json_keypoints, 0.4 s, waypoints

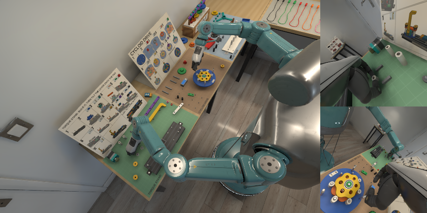R 565 -178 126, 0 0 -100, -6 100 0, 10, tips 18 29 106, 17 65 108, 6 43 74. L 629 416 1, 0 0 -100, 0 -100 0, 3, tips 18 -33 106, 18 -57 108, 7 -44 68. Base. Camera 286 461 916, 36 -33 -87, -82 -55 -13
{"right": {"points": [564.4, -178.6, 245.7, 565.7, -193.2, 125.6, 563.9, -163.3, 125.7], "thumb": [17.7, 28.9, 105.9], "index": [17.5, 64.6, 108.0], "middle": [6.1, 43.1, 73.7]}, "left": {"points": [629.6, 415.6, 120.7, 629.2, 404.3, 0.7, 629.2, 426.9, 0.7], "thumb": [18.1, -33.2, 106.4], "index": [18.4, -57.3, 107.9], "middle": [6.7, -44.1, 67.5]}, "base": [0.0, 0.0, 0.000]}

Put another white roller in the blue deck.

{"right": {"thumb": [17.6, 29.0, 105.9], "index": [17.9, 64.5, 107.9], "middle": [5.8, 43.4, 73.7]}, "left": {"points": [629.6, 415.4, 146.0, 629.3, 405.4, 26.0, 629.2, 425.4, 26.0], "thumb": [18.1, -34.3, 105.4], "index": [19.4, -53.3, 105.9], "middle": [6.7, -44.1, 66.3]}, "base": [0.0, 0.1, 0.000]}
